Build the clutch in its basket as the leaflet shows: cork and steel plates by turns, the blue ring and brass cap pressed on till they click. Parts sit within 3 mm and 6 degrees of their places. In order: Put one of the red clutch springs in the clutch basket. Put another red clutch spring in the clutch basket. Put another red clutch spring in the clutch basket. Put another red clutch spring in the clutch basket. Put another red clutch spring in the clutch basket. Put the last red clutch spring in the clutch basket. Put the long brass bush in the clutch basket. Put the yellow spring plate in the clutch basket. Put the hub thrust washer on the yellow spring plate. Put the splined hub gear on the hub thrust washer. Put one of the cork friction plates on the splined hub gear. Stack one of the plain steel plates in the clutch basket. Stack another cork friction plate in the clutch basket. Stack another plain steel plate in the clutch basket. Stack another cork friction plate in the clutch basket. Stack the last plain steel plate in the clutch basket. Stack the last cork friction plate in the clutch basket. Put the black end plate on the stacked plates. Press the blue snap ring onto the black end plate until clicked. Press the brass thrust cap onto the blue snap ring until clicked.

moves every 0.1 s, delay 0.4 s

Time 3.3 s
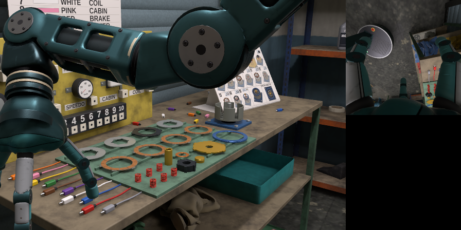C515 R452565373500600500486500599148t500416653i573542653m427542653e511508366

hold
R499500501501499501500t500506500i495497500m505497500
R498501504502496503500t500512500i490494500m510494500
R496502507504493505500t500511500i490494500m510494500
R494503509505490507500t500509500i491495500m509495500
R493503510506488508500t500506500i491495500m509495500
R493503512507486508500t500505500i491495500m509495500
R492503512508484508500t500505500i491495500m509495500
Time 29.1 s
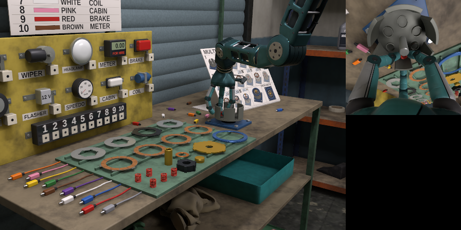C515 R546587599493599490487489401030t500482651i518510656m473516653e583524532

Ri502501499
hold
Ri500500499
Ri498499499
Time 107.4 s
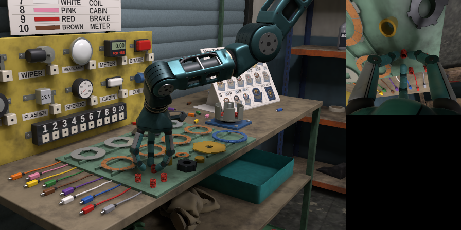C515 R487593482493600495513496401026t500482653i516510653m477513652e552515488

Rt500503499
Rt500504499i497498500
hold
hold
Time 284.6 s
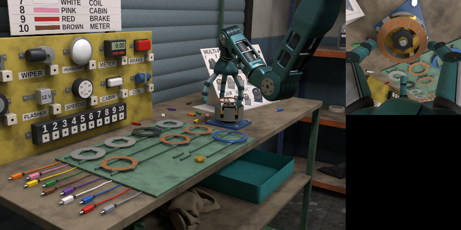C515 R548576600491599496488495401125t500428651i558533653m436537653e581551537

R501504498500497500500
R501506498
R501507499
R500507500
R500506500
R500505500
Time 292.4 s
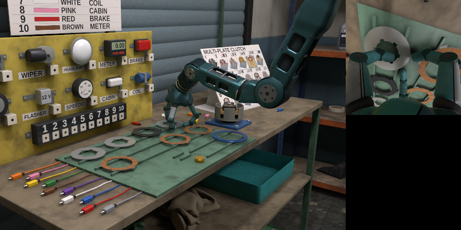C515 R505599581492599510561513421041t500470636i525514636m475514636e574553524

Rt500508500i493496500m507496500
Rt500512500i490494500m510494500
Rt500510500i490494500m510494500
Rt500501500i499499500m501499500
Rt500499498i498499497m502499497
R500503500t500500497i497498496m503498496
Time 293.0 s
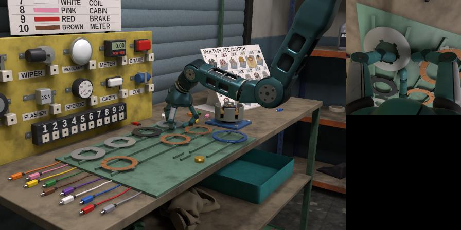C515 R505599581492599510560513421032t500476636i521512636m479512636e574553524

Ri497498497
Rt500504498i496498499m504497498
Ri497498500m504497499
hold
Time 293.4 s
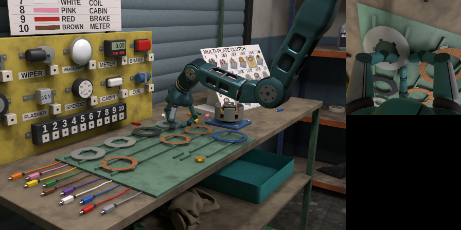C515 R505599581492599510560513421026t500477637i518510636m482511636e574553524

Ri498498500m502498500
R500498501
R500494501i499498499m502497499
R499490501t500505497i499498499m502497499
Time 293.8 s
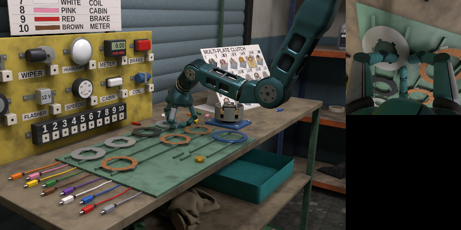C515 R505599580492599510560513421024t500477636i516509635m483510635e574553524

R500487500i499498499m501497499
R504485500500502500500i499498499m501497499
R508484502500505500500i500497499m501497499
R513483504500509500500i500497499m501497499
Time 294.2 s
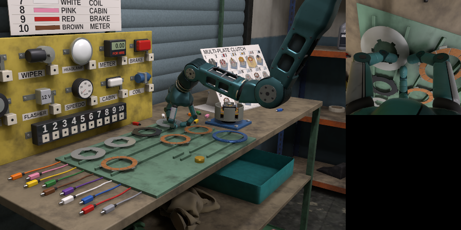C515 R505598581492599510560513421024t500477637i516509636m484509636e573553524

R519483506500512500500i500497499m501497499
R523483507500515500500i500497499m501497499
R526483508500516500500i500497499m501497499
R527483508500517500500i500497499m501497499
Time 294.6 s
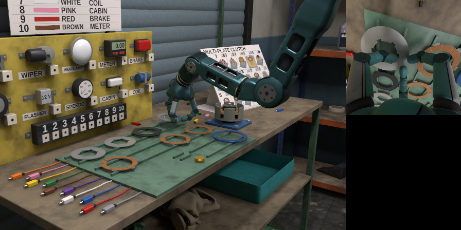C515 R507592581492599510557513419024t500477637i516509636m484509636e574553524

R528484508500518499500i500497499m501497499
R528485508500518499500i500497499m501497499
R528486509500518499500i500497500m501497500
R528489509500518499500i500497500m501497500
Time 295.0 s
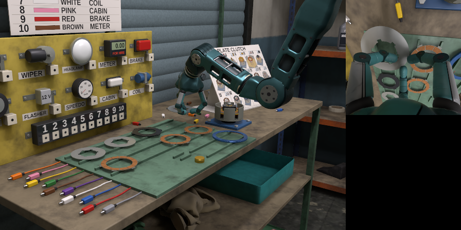C515 R517584584494599512538513408024t500477637i516509636m484509636e576554524

R527491509500518499500i500497499m501497499
R527493508500518500500i500497499m501497499
R527495508500518500500i500497499m501497499
R528498508500518499500i500497499m501497499
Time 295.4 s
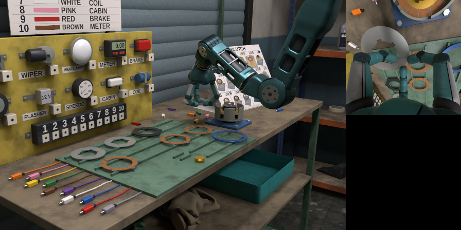C515 R527579587497599513517513402024t500477637i516509636m484509636e577554525

R527501508500518499500i500497499m501497499
R525503507500517499500i500497499m501497499
R521504506500514499500i500497499m501497499
R515504505500510500500i500497499m501497499
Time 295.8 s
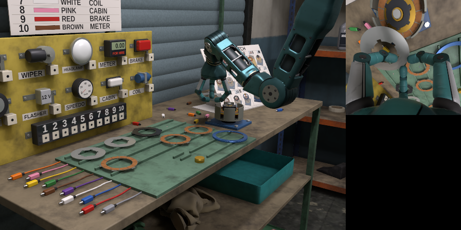C515 R540576591501599513488513402023t500477636i516509636m484509636e579554527

R510504503500506500500i500497499m501497499
R504504501i500497499m501497499
R501504500500501499500i500497499m501497499
Ri500497499m501497499
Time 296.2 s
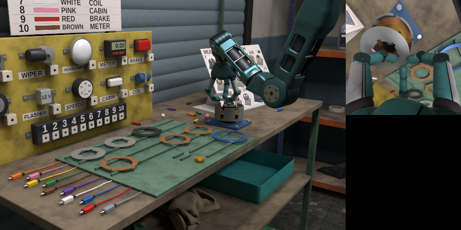C515 R550577594504599512466513407023t500477636i516509636m484509636e580554528

Ri500497499m501497499
Ri500497499m501497499
Ri500497499m501497499
Ri500497499m501497499
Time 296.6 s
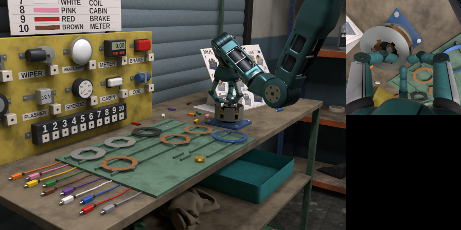C515 R552579594505599511462512408023t500477636i516509636m484509636e581554527

Ri500497499m501497499
Ri500497499m501497499
Ri500497499m501497499
R500500500i500497499m501497499
R500501500498501501500i500497499m501497499
R499501499496502502500i500497499m501497499
R499502499495502502500i500497499m501497499
R499503499495502502500i500497499m501497499
R500504500i500497499m501497499
R500504500i500497499m501497499
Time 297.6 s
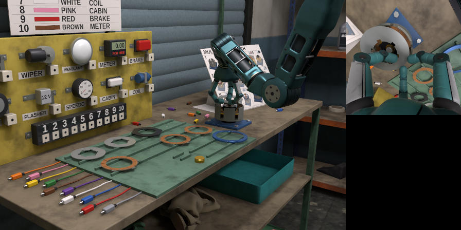C515 R551579594504599510461510408023t500477636i516509636m484509636e580554528

R500505499i500497499m501497499
R500506500i500497499m501497499
R500505500i500497499m501497499
Ri500497499m501497499
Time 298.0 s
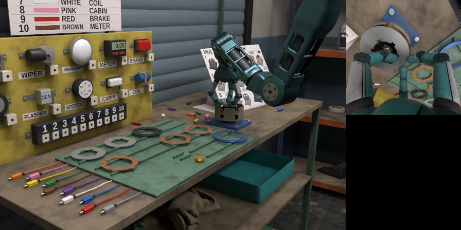C515 R551581594502600504459505409023t500477636i516509636m484509636e580553530

Ri500497499m501497499
Ri500497499m501497499
Ri500497499m501497499
R500501500499500500500i500497499m501497499
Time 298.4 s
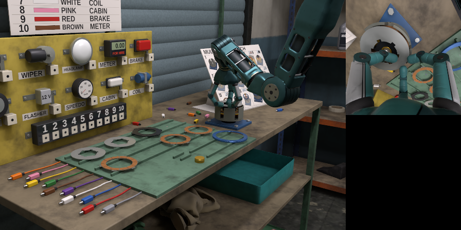C515 R551583594502600504459505409023t500477636i516509636m484509636e581554529

Ri500497499m501497499
Ri500497499m501497499
Rt500503498i500498499m501498499
Rt500501500i500499500m500499500
Rt500499500i501500500m499500500
Rt500498500i501501500m499501500
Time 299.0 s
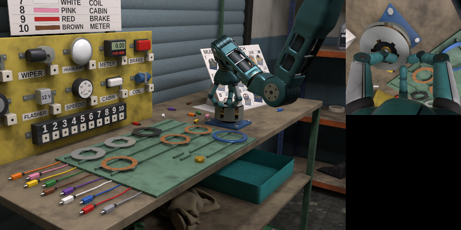C515 R551583594502600504459504409023t500477636i516509636m484509636e581554529

Rt500497500i502501500m498501500
Rt500497500i503502500m497502500
Rt500493501i507504500m493504500
Rt500489501i509505500m491505500
Rt500489502i508504500
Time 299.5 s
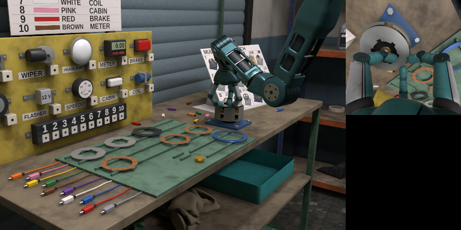C515 R551583593502600504459504409025t500476636i517510636m483510636e581554529

Rt500490502
Rt500492503
hold
hold
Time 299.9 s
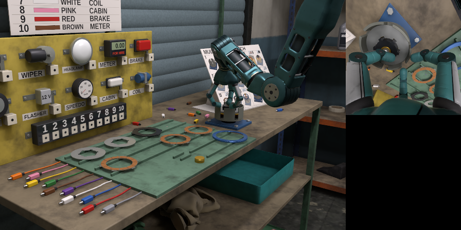C515 R551583593502600504459504409043t500469635i525514636m475515636e581554529

Rt500495504
R501501502t500496504
R501498502t500496504
R501495501t500496504
R500494501
R500496501
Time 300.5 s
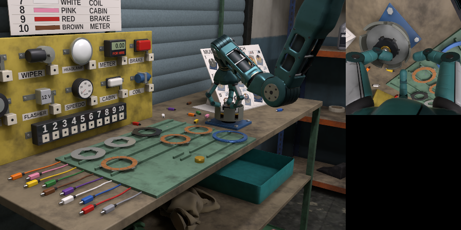C515 R551582593502600504459505409048t500466636i527516636m473516636e580554529

R500497501500500500500t500504498
R500498500t500506497
Rt500505497
hold
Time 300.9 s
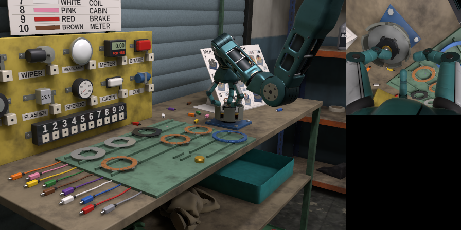C515 R551581594502600504459504409050t500463640i527516636m473516636e580553530

hold
R497493496500498500500t500496505i506503508m494503508
R493486492500495501500t500489514i507504513m489506516
R487485487499490501500t500486514i513508514m489506513
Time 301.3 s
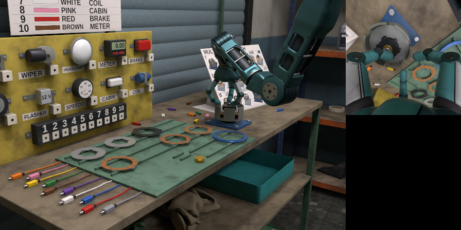C515 R551580594502600504459504409046t500468637i527516636m473516636e580553530

R482489483499487502500t500484509i515509509m485508508
R478494480499484502500t500483503i517510504m485509503
R476498477498482503500t500482501i516509501m483510501
R475503476498481503500t500481500i516509500m484509500
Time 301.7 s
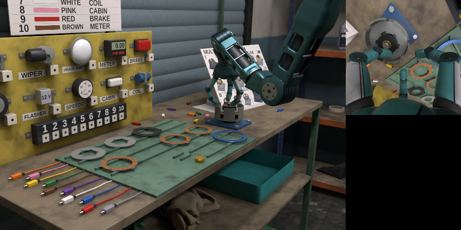C515 R548576591501600503466504406068t500458649i536521649m463521650e579553530

R475507476498481503500t500485500i513507500m487507500
R475511476497482502500
R475513476497482502500
R474514476497481503500
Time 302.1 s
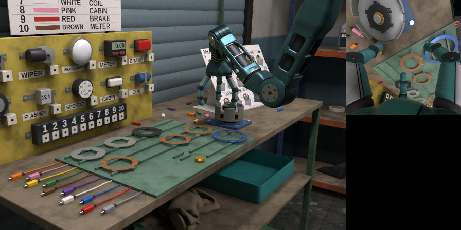C515 R538575582497600501490501401113t500435653i556532653m444532653e578554526

R475515476497481503500
R477515478498483502500
R480514481498486501500
R486513487498490501500
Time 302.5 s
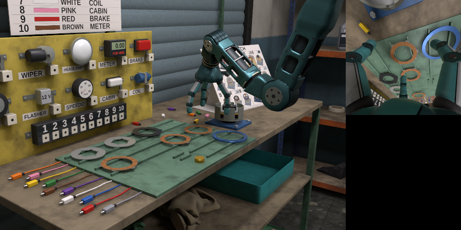C515 R528580572495600497517497401130t500426653i564537653m436537653e579555522

R492511492499494501500
R496508496499497501500
R499505499
hold
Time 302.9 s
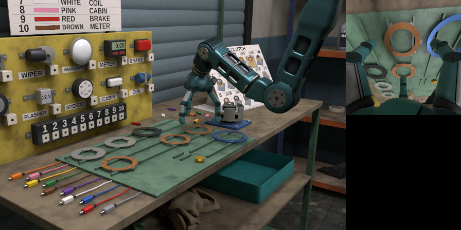C515 R519586564494600492537495407131t500426653i564537653m436537653e579556519

hold
R500500500
hold
hold
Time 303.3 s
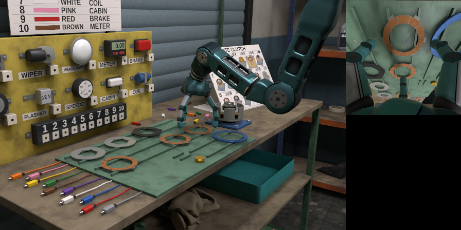C515 R518588563494599491539494408131t500426653i564537653m436537653e580556519

R498501498
R495503496
R494504495
R494505495
R496507497
R499508499
R501509500
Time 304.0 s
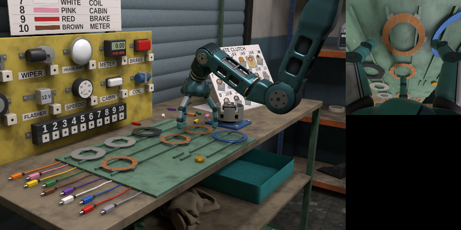C515 R517589562494599491539494408131t500426653i564537653m436537653e579556518

R501510500
R501509500
R501506501
R503502502
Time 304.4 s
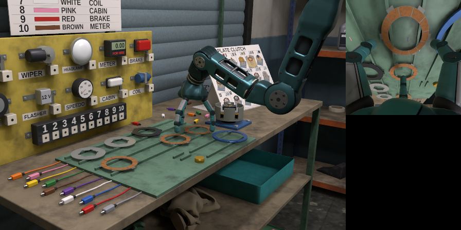C515 R516592561494599491539494408131t500426653i564537653m436537653e580556518

R505501503
R505500504
R504500504
R503500503
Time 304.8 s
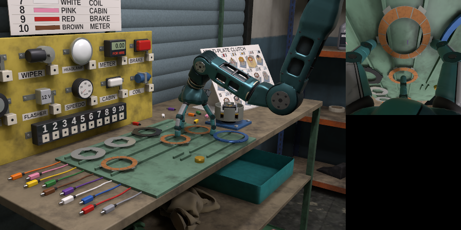C515 R516595561494599491539494408131t500426653i564537653m436537653e581556517

hold
hold
Ri500500499
hold
